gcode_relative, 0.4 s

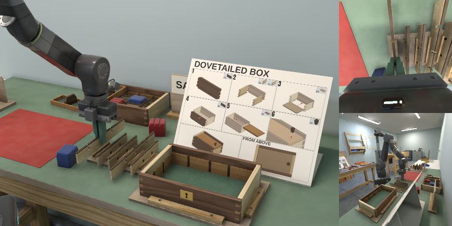R 434 224 898, 0 0 -100, 70 -71 0, 5. Base. Camera 284 -919 1504, 28 86 -42, 95 -32 -2

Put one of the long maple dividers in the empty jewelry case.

G91 G1 X25.3 Y-45.2 Z40.0 A0.1 B-0.1 C-11.4 S0.1
